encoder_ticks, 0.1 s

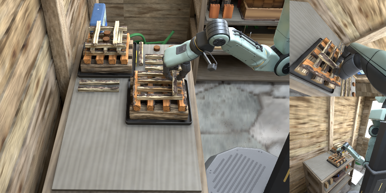R joints -55 -7 135 -25 -95 8, 369 259 151, 14 -22 -97, 85 53 1, 5, tips 20 39 148, 22 71 151, 8 54 76, -14 51 68. Torso joints 712. Base. Camera -137 1154 1015, 42 -59 -69, -81 -59 1
1425,1965,3585,1758,963,2140,5,20,39,148,22,71,151,8,54,76,-14,51,68,712,0,0,2048

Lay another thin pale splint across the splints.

1426,1965,3585,1760,965,2138,0,22,43,147,22,66,149,8,53,78,-14,51,69,712,0,0,2048
